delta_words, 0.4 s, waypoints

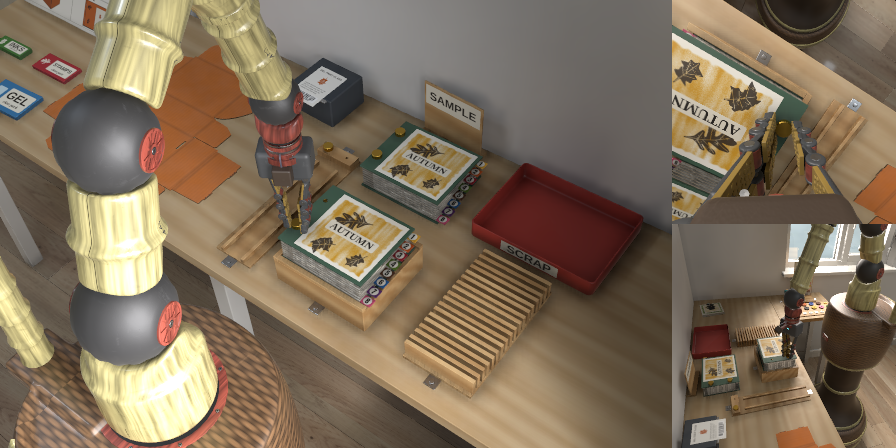R -161 1149 1039, 0 100 0, -99 0 10, 19. Base. Camera 2075, -6 75 66, 100 8 0

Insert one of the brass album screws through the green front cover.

R down 1 near 1 open 11
